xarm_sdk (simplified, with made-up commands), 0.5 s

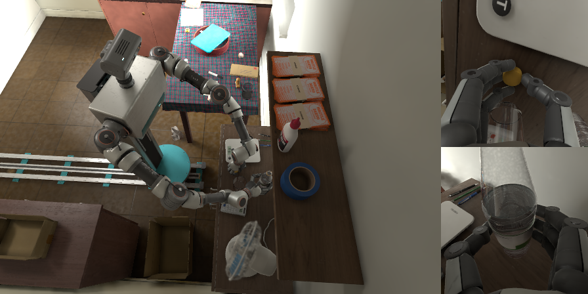R 799 -68 91, 50 78 -37, 84 -54 0, 57, tips 0 -40 145, 23 35 146, 0 34 147, -23 34 147. L 621 -34 18, 0 -1 -100, 84 54 0, 25, tips 0 19 144, 23 -8 144, 0 -24 147, -23 -6 143. Base. Camera 672 -538 1370, -13 42 -90, 95 33 1
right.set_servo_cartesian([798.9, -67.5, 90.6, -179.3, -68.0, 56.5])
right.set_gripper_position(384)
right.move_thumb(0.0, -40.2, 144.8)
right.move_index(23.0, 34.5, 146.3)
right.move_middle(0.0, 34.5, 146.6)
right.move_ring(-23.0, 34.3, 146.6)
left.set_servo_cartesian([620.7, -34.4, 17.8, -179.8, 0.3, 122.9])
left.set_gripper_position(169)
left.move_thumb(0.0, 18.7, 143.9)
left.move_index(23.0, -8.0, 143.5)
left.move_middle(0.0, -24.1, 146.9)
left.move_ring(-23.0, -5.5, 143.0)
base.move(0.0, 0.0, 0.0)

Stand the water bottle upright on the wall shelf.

right.set_servo_cartesian([778.2, -68.7, 145.3, -179.1, -67.8, 56.8])
right.set_gripper_position(249)
right.move_thumb(0.0, -17.2, 140.6)
right.move_index(23.0, 20.9, 144.3)
right.move_middle(0.0, 20.8, 144.5)
right.move_ring(-23.0, 20.7, 144.5)
left.set_servo_cartesian([619.1, -34.6, 88.7, -180.2, 0.1, 126.5])
left.set_gripper_position(71)
left.move_thumb(0.0, 2.4, 136.7)
left.move_index(23.0, -5.2, 142.6)
left.move_middle(0.0, -2.5, 140.7)
left.move_ring(-23.0, -5.0, 143.0)
base.move(0.1, 0.0, 0.0)
